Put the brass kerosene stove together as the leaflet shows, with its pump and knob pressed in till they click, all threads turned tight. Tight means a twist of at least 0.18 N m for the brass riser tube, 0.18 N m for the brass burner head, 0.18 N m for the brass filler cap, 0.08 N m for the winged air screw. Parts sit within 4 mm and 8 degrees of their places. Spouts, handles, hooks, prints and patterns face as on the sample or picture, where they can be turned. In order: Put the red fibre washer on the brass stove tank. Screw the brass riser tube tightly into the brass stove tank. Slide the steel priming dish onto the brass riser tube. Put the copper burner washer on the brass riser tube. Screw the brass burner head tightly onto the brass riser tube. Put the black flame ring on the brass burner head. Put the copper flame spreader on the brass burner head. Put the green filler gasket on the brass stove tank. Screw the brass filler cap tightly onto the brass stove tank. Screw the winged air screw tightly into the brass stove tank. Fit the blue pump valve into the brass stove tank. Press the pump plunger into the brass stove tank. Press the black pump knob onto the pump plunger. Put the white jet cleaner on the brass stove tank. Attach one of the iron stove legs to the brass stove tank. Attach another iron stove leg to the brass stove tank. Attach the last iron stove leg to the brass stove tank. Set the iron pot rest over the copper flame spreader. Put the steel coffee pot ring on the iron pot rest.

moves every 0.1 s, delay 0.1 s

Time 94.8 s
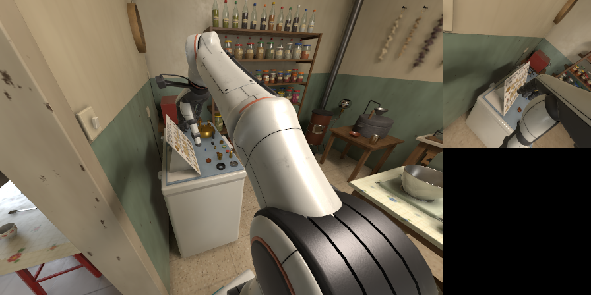C530 R471563383500600500451500587136t521485675i530648677m506649678r482650673l460647646e523538266 E470531

hold
R501497500
R501492500e500493500
R500485500e500484499
R500479499e500479499
R500474499e500479501
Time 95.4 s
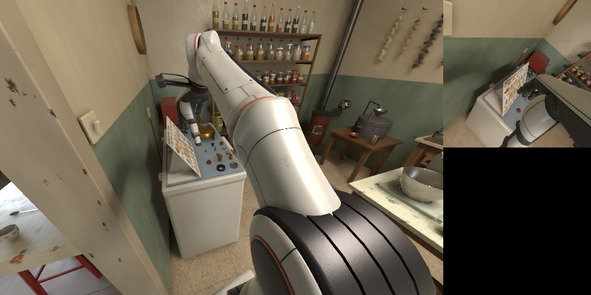C530 R471563383500600500451500587136t521485675i530648677m506649678r482650673l460647646e523538266 E470531

R501474500e499479502
R501477500e500479501
R501479500e500479500
R500479499e500479499
R500479499e500479500
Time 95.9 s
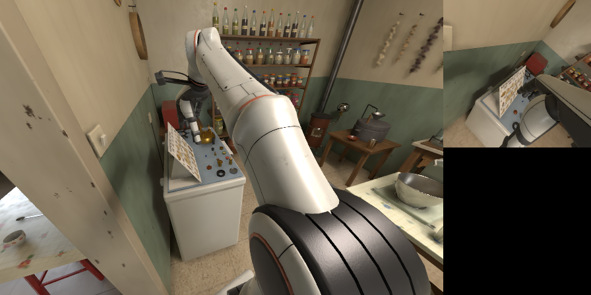C530 R471561383500600500451500587136t521485675i530648677m506649678r482650673l460647646e522538266 E470531

R501479500e500480500
R501480500e500480500
R501480500e500480500
R500481500e500480499
R500485500e501480498
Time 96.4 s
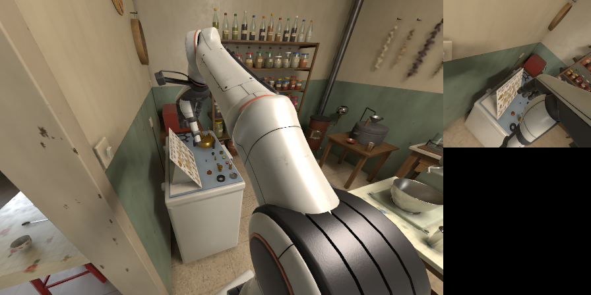C530 R471562383500600500451500587136t521485675i530648677m506649678r482650673l460647646e522538267 E470531

R500492499e501487497
R501498499
hold
hold
hold
hold
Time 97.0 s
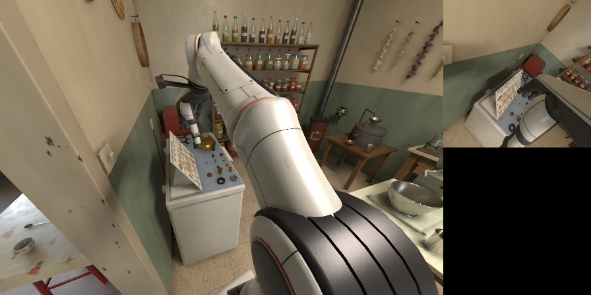C530 R471563383500600500451500587136t521485675i530648677m506649678r482650673l460647646e523538266 E470531

B500498501
B500493505
B500487510
B500480515
B500474519
B500468523
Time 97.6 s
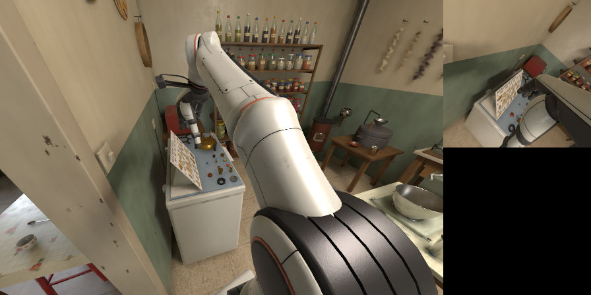C530 R471563383500600500451500587136t521485675i530648677m506649678r482650673l460647646e524538267 E470531

B501463527
B501457531
B501452535
B501448538
B502443542
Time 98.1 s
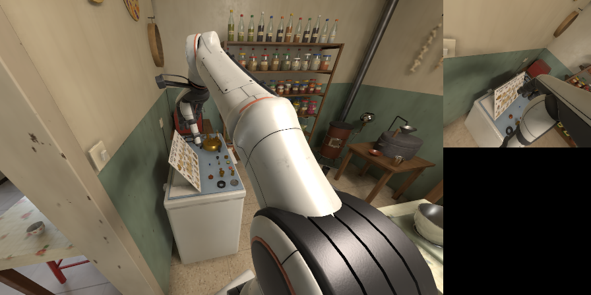C530 R471563383500600500451500587136t521485675i530648677m506649678r482650673l460647646e525538267 E470531

B502439545
B502436547
B502434548
B502431551
B503428553
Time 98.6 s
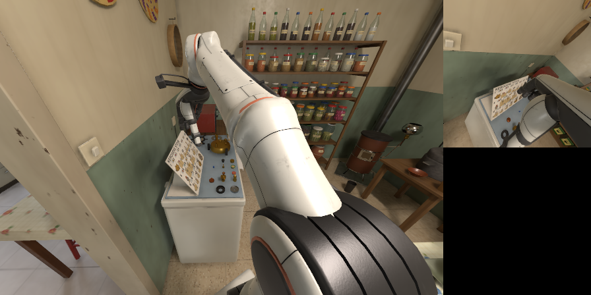C530 R471563383500600500451500587136t521485675i530648677m506649678r482650673l460647646e526538268 E470531

B503428553
B503427553
B503426554
B503427554
B502428553
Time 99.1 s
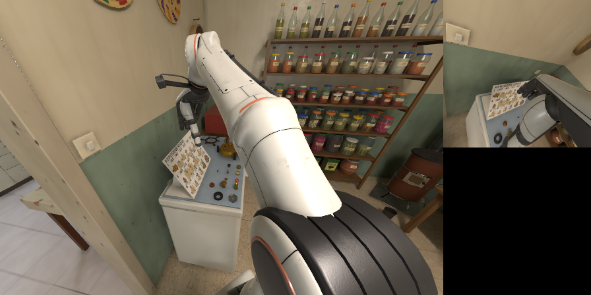C530 R471563383500600500451500587136t521484675i530648677m506649678r482650673l460647646e526538268 E470531

B502430551
B502431551
B503434549
B502437547
B502441543
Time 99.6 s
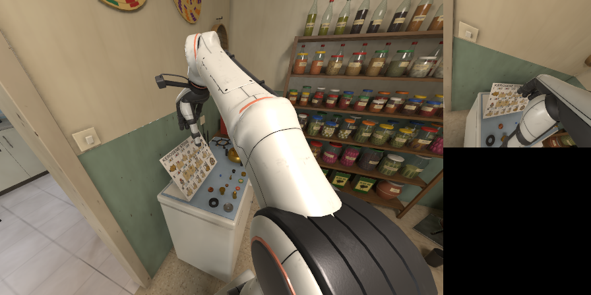C530 R471563383500600500451500587136t521484675i530648677m506649678r482650673l460647646e525538267 E470531

B501445540
B501449537
B501454534
B501459530
B501464527
